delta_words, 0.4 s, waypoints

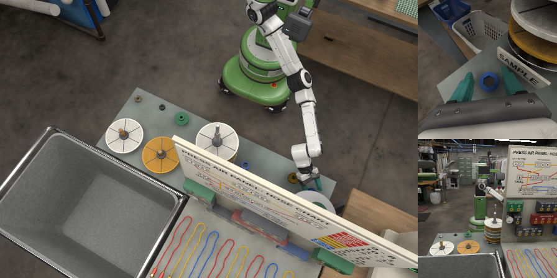R 490 1516 324, 37 61 -70, -88 0 -47, 62. Base. Camera 1548, -1 93 37, 100 1 0

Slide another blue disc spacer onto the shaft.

R down 12 tipaway 0 close 38 B500500500
